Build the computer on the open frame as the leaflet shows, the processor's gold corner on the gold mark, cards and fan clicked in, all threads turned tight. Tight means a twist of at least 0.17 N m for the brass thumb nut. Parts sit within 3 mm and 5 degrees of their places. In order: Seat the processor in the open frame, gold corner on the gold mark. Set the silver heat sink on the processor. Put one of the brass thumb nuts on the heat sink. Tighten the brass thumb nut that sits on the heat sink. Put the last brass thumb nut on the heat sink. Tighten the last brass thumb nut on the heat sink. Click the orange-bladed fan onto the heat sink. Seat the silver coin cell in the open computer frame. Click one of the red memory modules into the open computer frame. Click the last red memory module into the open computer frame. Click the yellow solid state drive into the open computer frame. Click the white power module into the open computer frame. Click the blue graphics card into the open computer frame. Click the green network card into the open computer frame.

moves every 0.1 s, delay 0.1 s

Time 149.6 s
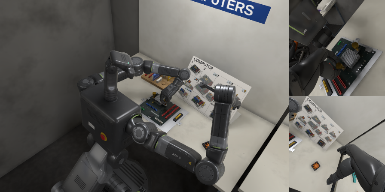C544 R591694428500600500569500573096t515488623i521606624m504606625r487607622l472604602e565705362 L537761513500600500590500543015t511467623i523435625m506439624r490457556l478459551e487710537

hold
Lt506488497i499509497
Lt504494499i499505499
L497499502500498500500t500499500i500501500m500501500
L497499503t500501500i500499500m500499500
L497499502500498500500t500501500i500498500m500498500
L498499501500490500500t501502500i500498500m500497500
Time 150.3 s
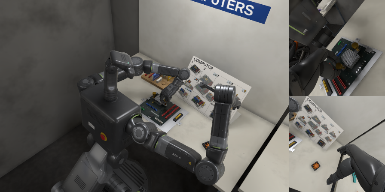C544 R591694428500600500569500573096t515488623i521606624m504606625r487607622l472604602e565705362 L537761514500600500590500544017t509469624i523434626m506439624r490457556l478459551e487710538

L498499501500472500500t501502500i500497500m500497500
L498499501500457500500t503508500i500495500m500492500r500502502l500501502e479504526
L498499500500452500500t504507501i500497500m500493501r500501504l501502505
L499499499500451500500i500498500r500501503l500501504e469502531
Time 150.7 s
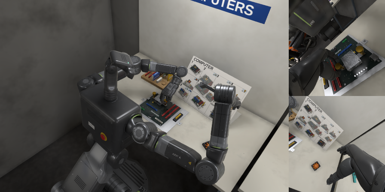C544 R591694428500600500569500573096t515488623i521606624m504606625r487607622l472604602e565705362 L537761514500600500570499571026t510473624i523430626m506433624r490458557l478459551e482712544

L499499499499451500500t503502500r500501506
L499498500499451500500l500500502e463498530
L499498499499451499500r500501505
L499498500499451499500l500500502e462489524
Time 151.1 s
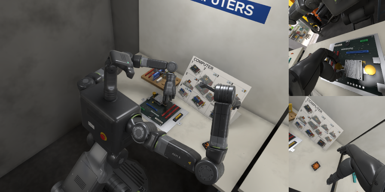C544 R591694428500600500569500573096t515488623i521606624m504606625r487607622l472604602e564705362 L537761514500600501509499600034t515478624i523429626m506429625r490460563l478460556e468712556

L498498500499452499500
L498498500499459499500l500500502
L498498499499476499500l501501502
L499499500500492500500
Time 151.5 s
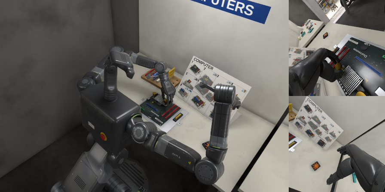C544 R591694428500600500569500573096t515488623i521606624m504606625r487607622l472604602e564705362 L536761514500600500446500584034t515478624i523429626m506429625r490460566l478460558e454707564

hold
hold
hold
hold
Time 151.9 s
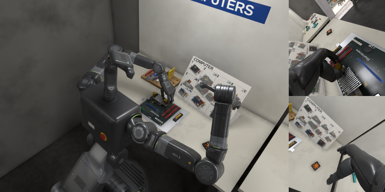C544 R591694428500600500569500573096t515488623i521606624m504606625r487607622l472604602e564705362 L537761514500600500441500580034t515478624i523429626m506429625r490460566l479461559e453706565

L497498500
L497498500500499500500t500498500i500504500m500503500
Lt500492500i500509500m500508500
Lt500489500i500511500m500511500
Lt500491500i500506500m500505500
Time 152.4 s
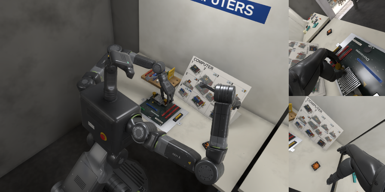C544 R591694428500600500569500573096t515488623i521606624m504606625r487607622l472604602e564705362 L536761514500600500440500580028t515475624i523433626m506432625r490460566l479461559e452705565

Lt500501500
Lt502486496i499509497m500507497r500499499l500500499
Lt503471488i498516494m499514493r500500497l500500497
Lt505461481i497522491m499519490l501500497
L498499500500501500500r500500497
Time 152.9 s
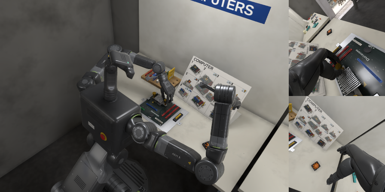C544 R591694428500600500569500573096t515488623i521606624m504606625r487607622l472604602e564705362 L536761514500600500440500580017t515469624i524438626m506438625r490460565l479461558e452705565

L499498499500506500500t505462481i495522491m500520491r500500497l501499497e504500498
L499498499500511500500t505463482i494520492
L499498499500514500500t505466483i493518492m499519491r499500497l500500498
L498499499500515500500t503470487i493515494m499515493r499500497l500500498
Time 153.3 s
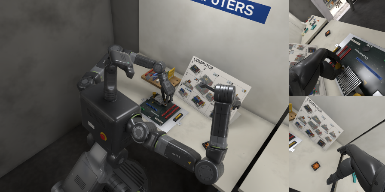C544 R591694428500600500569500573096t515488623i521606624m504606625r487607622l472604602e564705362 L536761515500600500446500584014t516468624i528441625m507438625r491460561l479460554e454706564

L498499499500516500500t501474490i495514495m500513495
L499499499500514500500t500477491i497514495m501511495r500499498l500499498
L498499499500509500500t499478492i497514495m500510495
Lt497480493i497513495m501509496l500499499
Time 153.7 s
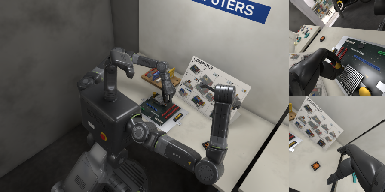C544 R591694428500600500569500573096t515488623i521606624m504606625r487607622l472604602e564705362 L536761514500600500464500593015t519469624i525438626m505439625r490460558l479460552e458709563

Lr500499499l500499499
Lt496477492i497514495m501510496
Lt497474490i497514495m500511495r500499499
L498499500500504500500t497473489i497515495r500498499
L498499500500510500500t496473489e508500496
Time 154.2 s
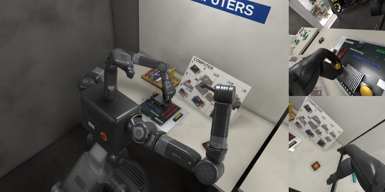C544 R591694428500600500569500573096t515488623i521606624m504606625r487607622l472604602e564705362 L536761514500600500467500595015t519470624i524439626m506439625r490459556l478459551e458710562

L498499500500515500500t496472488i497516494m500512494
L498499500500518500500
L498499499500514500500t495473489
L498499499500507500500
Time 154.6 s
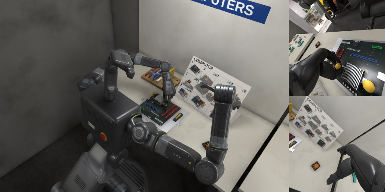C544 R591694428500600500569500573096t515488623i521606624m504606625r487607622l472604602e565705362 L536761514500600500485500599015t519469624i525439626m506439625r490457556l478459551e462711560

hold
L498499500500501500500t493474489i497515494m500511495
hold
hold
L498499500500505500500
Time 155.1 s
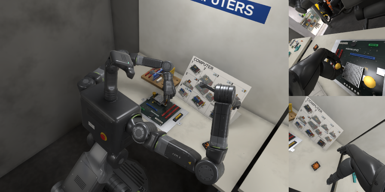C544 R591694428500600500569500573096t515488623i521606624m504606625r487607622l472604602e565705362 L536761514500600500491500600015t519469624i525439626m506439625r490457556l478459551e463712560

L498499500500509500500
L498499499500508500500t492473489
hold
hold
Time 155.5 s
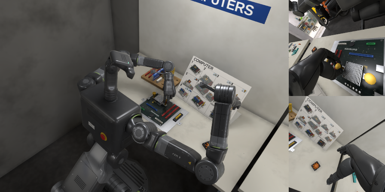C544 R591694428500600500569500573096t515488623i521606624m504606625r487607622l472604602e565705362 L536761514500600500499500600015t519469624i525439626m505439625r490457556l478459551e465712558

Lt495480493i497512496m500509496
Lt497493498i499504499m500503499
Lt500501500i500499500m500499500
L498499500t500501500
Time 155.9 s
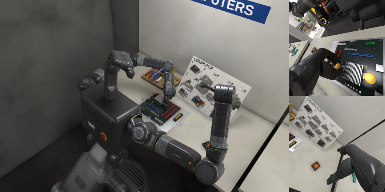C544 R591694428500600500569500573096t515488623i521606624m504606625r487607622l472604602e565705362 L536761514500600500500500600017t519470624i524438626m505439625r490457556l478459551e465712558

Lt500501500i500498500m500498500
Lt499501500i500497500m500498500
Lt499505500i500493500m500494500r500501501l500501501
Lt497508500i500492500m501491500r500501502l501502503
Lt497505500m501493500r500502506l500502505
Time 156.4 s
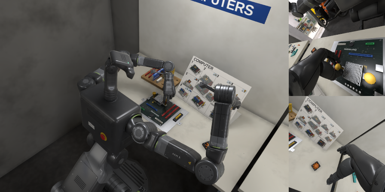C544 R591694428500600500569500573096t515488623i521606624m504606625r487607622l472604602e565705362 L536761514500600500500500600024t519473624i524434626m505435625r490457556l478459551e465712558

Lm501497500r500501504
Lt498499500r500503504l500500502
Lr500502503l501500502
Lr500501503
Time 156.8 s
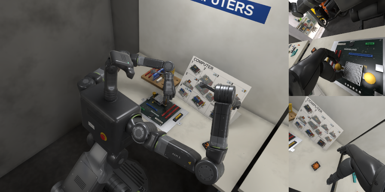C544 R591694428500600500569500573096t515488623i521606624m504606625r487607622l472604602e565705362 L536761514500600500500500600035t516478624i524428626m506428625r490460561l478461556e465712558

Ll500500502
Lr500499501l500500502
Lr500499501
L499494500r500499501
L499486500r500500501l500500501e502490498
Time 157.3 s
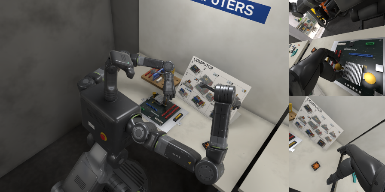C544 R591694428500600500569500573096t515488623i521606624m504606625r487607622l472604602e565705362 L536761514500600500500500600034t515478624i524428626m506428625r491460565l479461559e465712558

L499479500
L498476500
L498481500
L499490500
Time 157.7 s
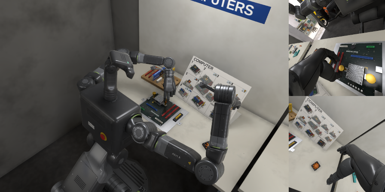C544 R591694428500600500569500573096t515488623i521606624m504606625r487607622l472604602e564705362 L536753514500600500500500600034t515478624i524428626m506428625r491460566l478461560e465708558

hold
hold
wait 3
B500500496
B501499485
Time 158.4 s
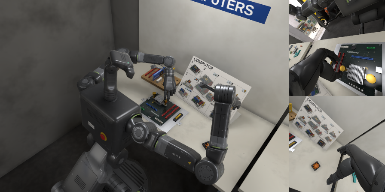C544 R591694428500600500569500573096t515488623i521606624m504606625r487607622l472604602e564705362 L536752514500600500500500600034t515478624i524428626m506428625r491460566l478461560e465707558

B502497469
B504495453
B504495441
B505494432
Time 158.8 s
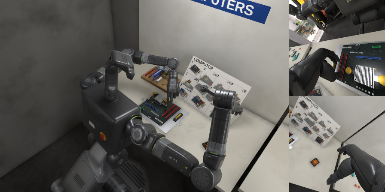C544 R591694417500600500574500567096t515488623i521606624m504606625r487607622l472604602e559705353 L543752507500600500508500600034t515478624i524428626m506428625r491460566l478461560e476707556

B505494429
L497498501 B505494429
B504494433
B504495441
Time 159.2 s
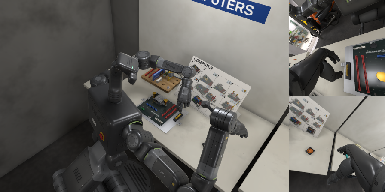C544 R586694389500600500586500551096t515488623i521606624m504606625r487607622l472604602e542705333 L557752487500600500528500596034t515478624i524428626m506428625r491460566l478461560e501707549

B503496454
B502497468
Li499501500 B501499484
hold
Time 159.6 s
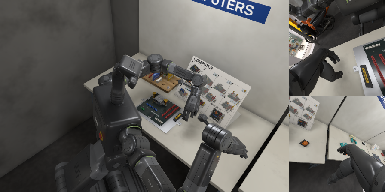C544 R579694370500600500593500538096t515488623i521606624m504606625r487607622l472604602e528705321 L565751471500600500541500591034t515478624i524428626m506428625r491460566l478461560e518707541

hold
L499499501
hold
hold
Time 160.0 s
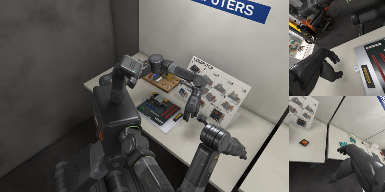C544 R579694370500600500593500537096t515488623i521606624m504606625r487607622l472604602e527705321 L565751471500600500542500591034t515478624i523429626m506428625r491460566l478461560e519707540

hold
hold
L507500492500495500500t500501500i500498500m500499500
L515501481500489500500t500507500i500493500m500494500
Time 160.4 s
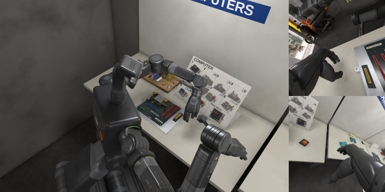C544 R579694370500600500593500537096t515488623i521606624m504606625r487607622l472604602e527705321 L565751471500600500542500591034t515478624i523429626m506428625r491460566l478461560e519707540

L523504471500483500500t500512500i500488500m500488500
L527506467500479500500t500516500i500484500m500484500e511499477
L528507466500476499500t500513500i500488500m500488500e511496476
L529507465500474499500e510497475
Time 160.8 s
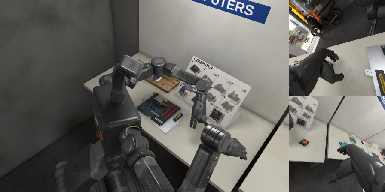C544 R579695370500600500593500537096t515488623i521606624m504606625r487607622l472604602e527705321 L574753461499600500522500598057t515489625i523416626m506416625r491460566l478461560e523708533

L529508465500473499500e510497472
L529510465500473499500e510501470
L528510466499475499500e510505468
L525513469499479499500e508512469
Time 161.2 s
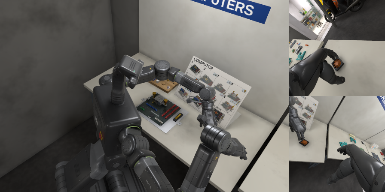C544 R579694370500600500593500537096t515488623i521606624m504606625r487607622l472604602e527705321 L586757446500600501484499599071t515497625i523410626m506410625r491460566l478461560e527706521

L518515478500485499500e506515475
L510516486500490499500
L504511495
hold
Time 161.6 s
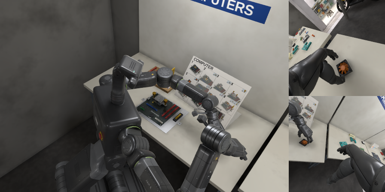C544 R579695370500600500593500537096t515488623i521606624m504606625r487607622l472604602e527705321 L594763436499600500462500593072t515497625i523410626m506410625r491460566l478461560e530712512

hold
hold
hold
hold
hold
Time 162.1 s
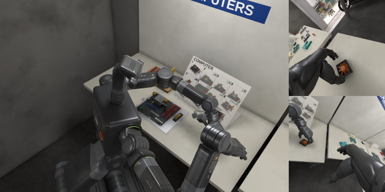C544 R579694370500600500593500537096t515488623i521606624m504606625r487607622l472604602e527705321 L595765436500600500461500592072t515497625i523410626m506410625r491460566l478461560e530712511

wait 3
L498509500
L498519501
L498522501
L499517501e500518498
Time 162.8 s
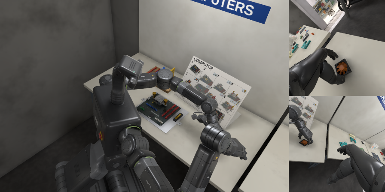C544 R579694370500600500593500537096t515488623i521606624m504606625r487607622l472604602e527705321 L595769436500600500461500592072t515497625i523410626m506410625r491460566l478461560e530715511

L498509500e500514497
L498503500
hold
Lt500498500i500501500m500503500
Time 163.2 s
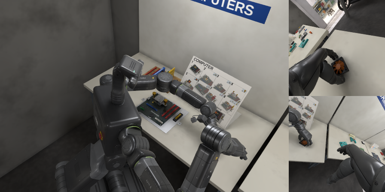C544 R579694370500600500593500537096t515488623i521606624m504606625r487607622l472604602e527705321 L595774436500600500461500592072t515497625i523410626m506410625r491460566l478461560e530719511

Lt500495500i500503500m500505500
Lm500505500
Lt500496500i500503500m500505500
Lt500496500i500503500m500505500
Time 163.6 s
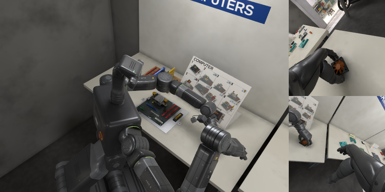C544 R579694370500600500593500537096t515488623i521606624m504606625r487607622l472604602e527705321 L595774436500600500461500592064t515493625i523413626m506415625r491460566l478461560e530720511

Lt500496500i500503500m500505500
Lt500496500i500503500m500505500
Lt500501500i500504500m500501500
hold
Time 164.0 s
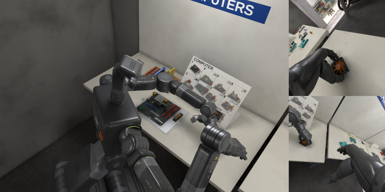C544 R579694370500600500593500537096t515488623i521606624m504606625r487607622l472604602e527705321 L595774436500600500461500592057t515490625i523416626m506419626r491460566l478461560e530720511

Li500504500
Li500505500
hold
Lt500490500i500504499m500505499
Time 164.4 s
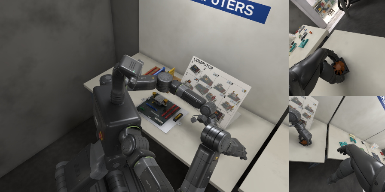C544 R579694370500600500593500537096t515488623i521606624m504606625r487607622l472604602e527705321 L595774436500600500461500592057t515492625i523421626m506419626r491460566l478461560e530720511

Lt502468494i499513497m500515496r499499498l501500498
Lt504451485i498523494m499523492r500500497
Lt505448481i498526493m499525491r500500497l501500497
Lt505447480i498530492m499528490r500500497
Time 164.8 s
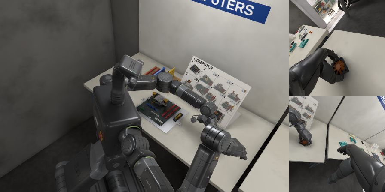C544 R579694370500600500593500537096t515488623i521606624m504606625r487607622l472604602e527705321 L595774436500600500461500592051t515488624i523421625m506421625r490460564l479461558e530720511

Lr500500497l501500497
Lr500500497
Lt506447479i496529492r500500497l500500498
Lr500499497l500500498
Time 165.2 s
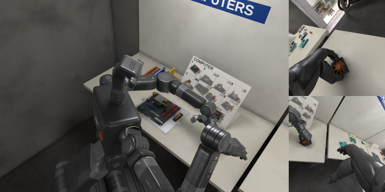C544 R579694370500600500593500537096t515488623i521606624m504606625r487607622l472604602e527705321 L595774436500600500461500592051t514488625i525422625m507421625r491460560l480461554e530720511

hold
L499496501l500499498
L499492501r499499499
L499488501
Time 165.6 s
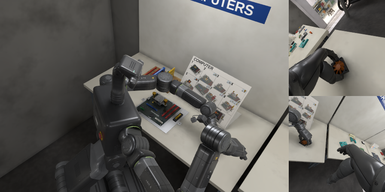C544 R579694370500600500593500537096t515488623i521606624m504606625r487607622l472604602e527705321 L595773436500600500461500592051t514488625i523422625m506421625r491459557l479460552e530719511

L498486500
L498488500t507447479r500499499l500499499
hold
hold
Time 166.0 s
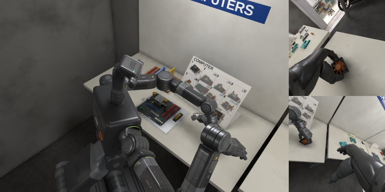C544 R579694370500600500593500537096t515488623i521606624m504606625r487607622l472604602e527705321 L595769436500600500461500592051t515488625i523422625m506422625r490458556l478459551e530717511

hold
L491496511500503500500
L482493523500506500500
L474490535500509500500e490496540
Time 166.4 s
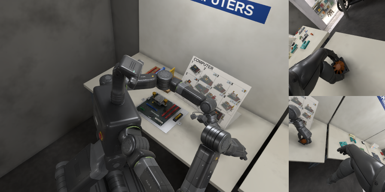C544 R579695369500600500593500537096t515488623i521606624m504606625r487607622l472604602e527705321 L593768438500600500464500593051t516488625i523422625m506422625r490458556l478459551e530717513

L468488541500512500500e487496544
L466488544500515500500e484498544
L465488545500517501500e481501541
L464487545500518501500e479501539
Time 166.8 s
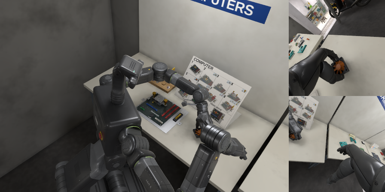C544 R579694370500600500593500537096t515488623i521606624m504606625r487607622l472604602e527705321 L580764455501600500481500598051t516488625i523422625m506422625r490458556l478459551e524716531

L464487545500518501500e478501536
L464488545500518501500e478501533
L464488545500519501500e477500530
L464488545500519501500t504447479r500499499l500499500e477499528
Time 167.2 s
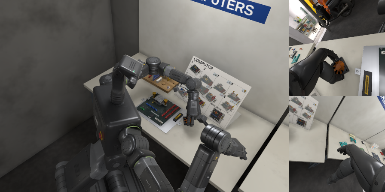C544 R579694370500600500593500537096t515488623i521606624m504606625r487607622l472604602e527705321 L566759473501600500506500600051t516488625i523422625m506422625r490458556l478459551e515716547

L464487545500519501500e476499526
L464487546500519501500e475498525
L464487546500519501500e474497523
L465488545500519501500e474497521
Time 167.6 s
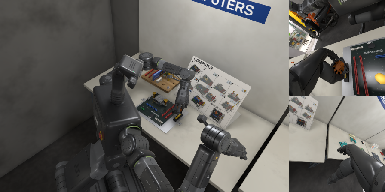C544 R579694370500600500593500537096t515488623i521606624m504606625r487607622l472604602e527705321 L551754491501600500532500595051t515488625i523422625m506422625r490457556l478458551e504716559

L465488546500519500500e473497520
L465490545501517500500e472498519
L464492546501516501500e469498519
L466501543500515501500e469501517
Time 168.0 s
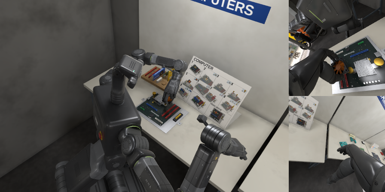C544 R579694370500600500593500537096t515488623i521606624m504606625r487607622l472604602e527705321 L537750509501600500554499584051t515488625i523422625m506422625r490457556l478458551e492715568

L470510538500513501500
L480518525500509501500
L491520512500505501500
L497514504
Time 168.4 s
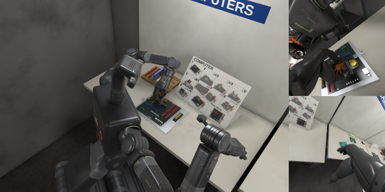C544 R579694370500600500593500537096t515488623i521606624m504606625r487607622l472604602e527705321 L527755522500600499567500574051t515488625i523422625m506422625r490457556l478458551e480717573

L499506501501501500500
hold
hold
hold
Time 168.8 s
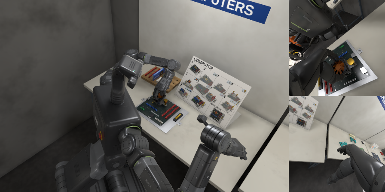C544 R579694370500600500593500537096t515488623i521606624m504606625r487607622l472604602e527705321 L526758523500600500568500573051t515488625i523422625m506422625r490457556l478458551e480718574

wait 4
L499499501
L499500501
L500502500
L500504500
L500504500
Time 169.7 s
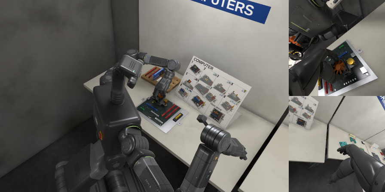C544 R579694370500600500593500537096t515488623i521606624m504606625r487607622l472604602e527705321 L527758523500600500568500573051t515488625i523422625m506422625r490457556l478458551e480718574

L500503501
L499502501
L499502500
L499503500
